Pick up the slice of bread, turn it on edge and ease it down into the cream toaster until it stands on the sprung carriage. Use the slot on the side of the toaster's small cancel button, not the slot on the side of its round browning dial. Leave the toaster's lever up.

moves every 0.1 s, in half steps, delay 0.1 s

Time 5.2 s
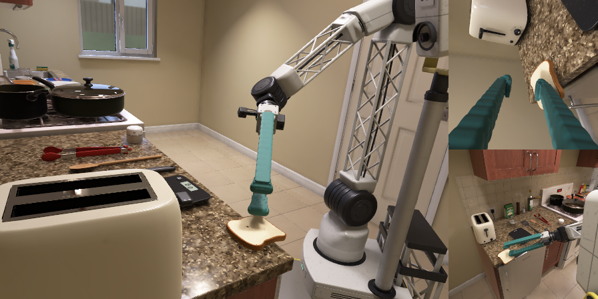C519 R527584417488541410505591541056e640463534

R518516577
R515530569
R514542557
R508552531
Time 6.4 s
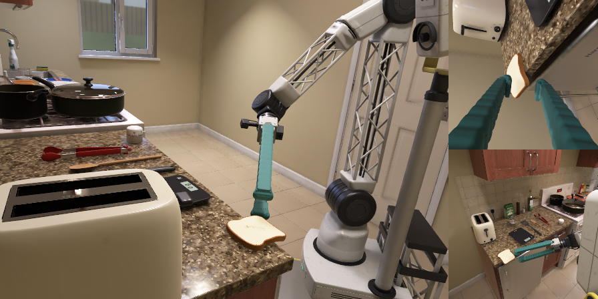C519 R530599429490542410505591542056e631463532

R495516464500498500460
R495514466500500500460
R496512470498500500460
R499504482
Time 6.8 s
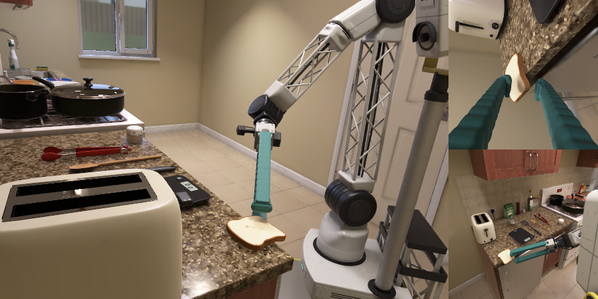C519 R529602423491543410505590542055e626463531

R500496494500500500460
R500492500500500502462
R500490502
R500490502
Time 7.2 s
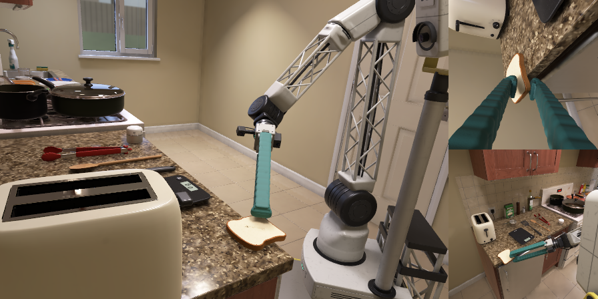C519 R529602421491543410504590542025e625463531

R500492500
hold
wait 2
R500498500500500500497
hold
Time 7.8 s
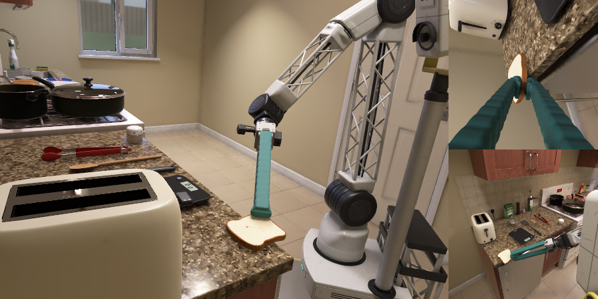C519 R529600421491542410504591542009e627463531

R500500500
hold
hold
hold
